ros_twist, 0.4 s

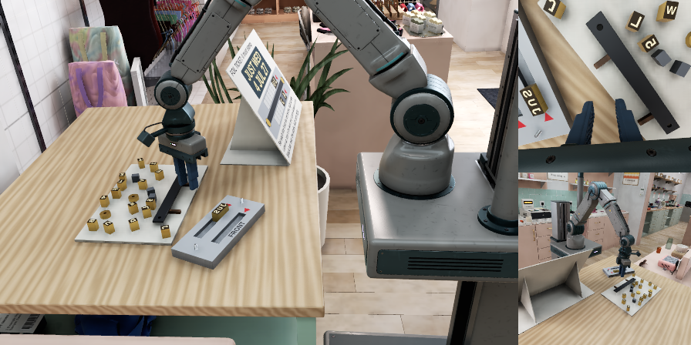R 559 -18 68, 0 0 -100, 84 -55 0, 26. Base. Camera 253 916 629, 13 -86 -49, -99 -11 -6

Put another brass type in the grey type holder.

twist: {linear: {x: 0.178, y: -0.180, z: 0.002}, angular: {x: 0.02, y: 0.00, z: -0.44}}
gripper: {position: 0.026}
cmd_vel: {linear: {x: 0.000, y: 0.000}, angular: {z: 0.000}}
